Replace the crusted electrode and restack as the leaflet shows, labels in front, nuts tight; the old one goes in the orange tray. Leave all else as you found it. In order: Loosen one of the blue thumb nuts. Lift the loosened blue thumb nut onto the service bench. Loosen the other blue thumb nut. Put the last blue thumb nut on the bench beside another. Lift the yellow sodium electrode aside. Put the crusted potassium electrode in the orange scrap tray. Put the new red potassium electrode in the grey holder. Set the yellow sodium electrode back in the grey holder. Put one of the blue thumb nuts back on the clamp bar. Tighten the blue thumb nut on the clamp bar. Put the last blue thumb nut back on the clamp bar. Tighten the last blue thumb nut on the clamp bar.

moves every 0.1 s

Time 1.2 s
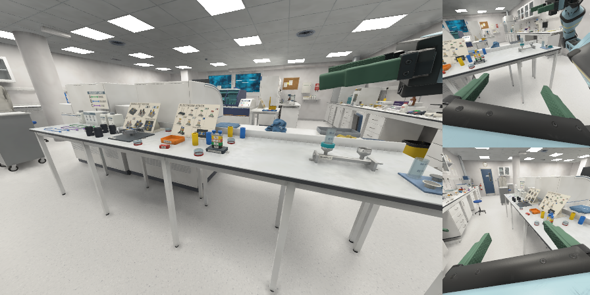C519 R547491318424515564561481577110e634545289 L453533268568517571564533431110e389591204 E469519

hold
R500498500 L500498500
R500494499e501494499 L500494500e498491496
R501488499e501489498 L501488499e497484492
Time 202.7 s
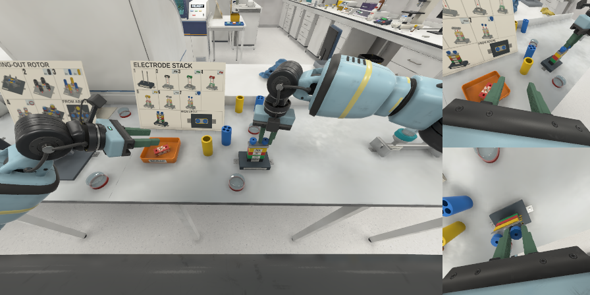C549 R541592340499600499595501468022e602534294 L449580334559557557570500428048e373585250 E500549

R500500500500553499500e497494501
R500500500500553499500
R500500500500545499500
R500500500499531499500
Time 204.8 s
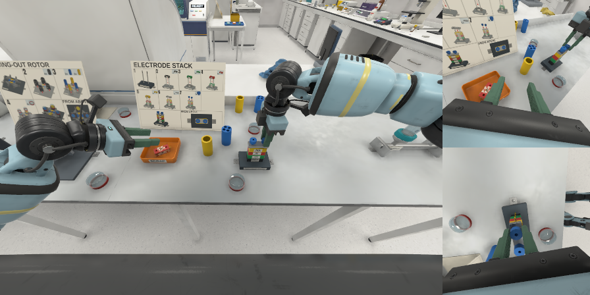C549 R541592340500600499502499400023e602532294 L449580334559557557570500428048e373585250 E500549

R500500500500502500500
hold
R500500500500501500510
R500500500500501500509
hold
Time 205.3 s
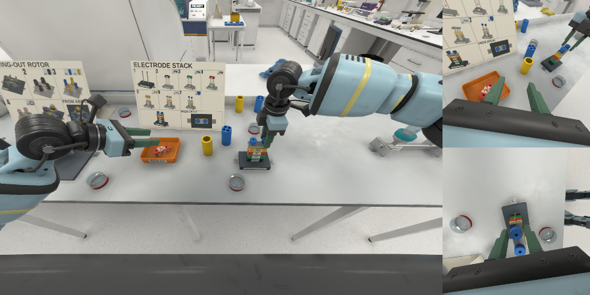C549 R541592340500600499500499400032e602532293 L449580334559557557570500428048e373585250 E500549

hold
R500499500
R500492500
R501484500501499500537
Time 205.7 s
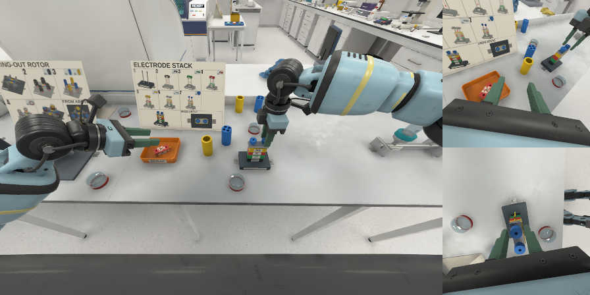C549 R541590340500600499500499400032e602532293 L449580334559557557570500428048e373585250 E500549

R506478501504491502500
R512476502508480504500e520488487
R520484503514467504500
R526494503520458504500
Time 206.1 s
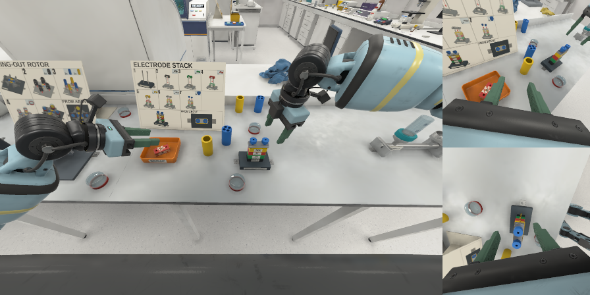C549 R547582341492599515536516408069e610528288 L449580334559557557570500428048e373585250 E500549

R529499502523455502500
R529500502525455499500
R528499503527456496500
R529499502529457493500e536511455
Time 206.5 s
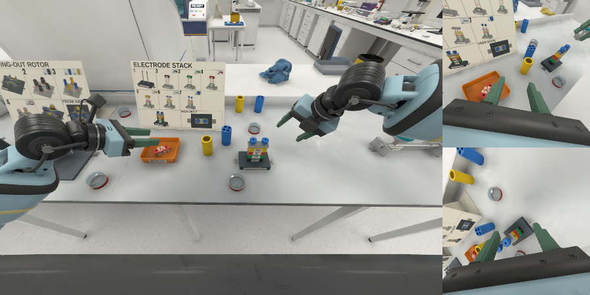C549 R560582342477588542583540462069e629535271 L449580334559557557570500428048e373585250 E500549

R529498502531459489500e532512454
R529498502533462487500e527513454
R529500502533465485500
R527496502532470484500 L500498500500499500500
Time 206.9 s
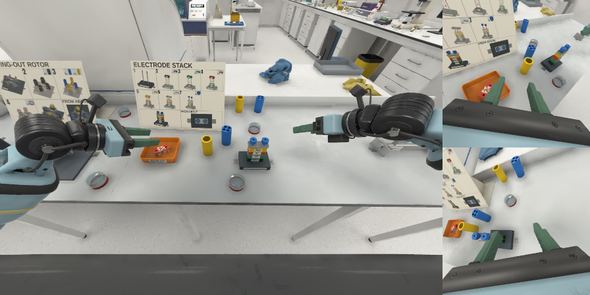C549 R573581343464568564593522529069e641540251 L448580334559557557570500428048e373585250 E500549

R521498500526478486500 L500500500
R514498500519485490500
R507499501510492494500
R503500501
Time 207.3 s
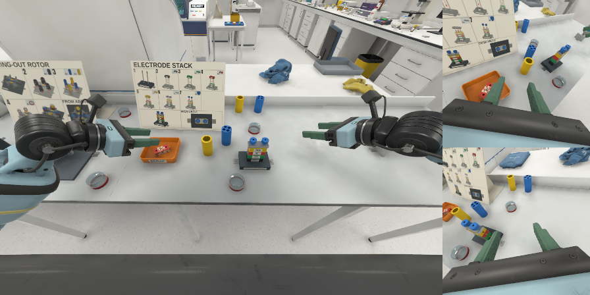C549 R578580343460558571587499549069e645542241 L449580334558557558570500429048e373585250 E500549

hold
R500500500500500501500
hold
hold
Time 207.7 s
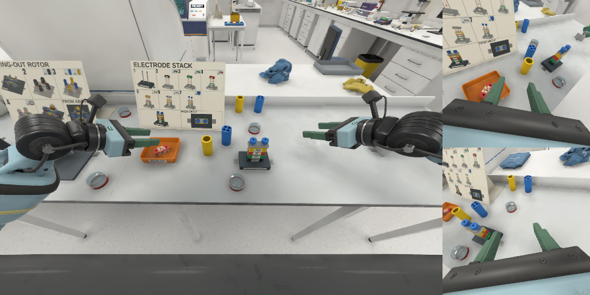C549 R579580343460557571587500549069e645542241 L449580334558557558570500429048e373585250 E500549

hold
hold
hold
hold
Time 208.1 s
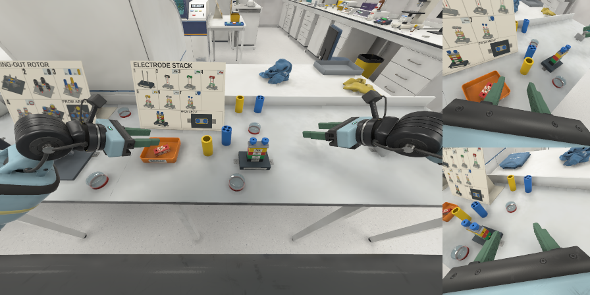C549 R579580343460557571587500549069e645542241 L449580334558557558570500429048e373585250 E500549

hold
hold
hold
hold
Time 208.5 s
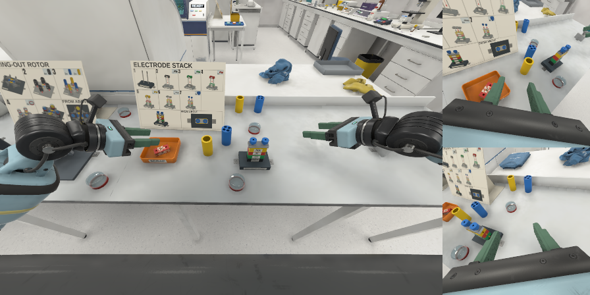C549 R579580343460557571587500549069e645542241 L449580334558557558570500429048e373585250 E500549

done
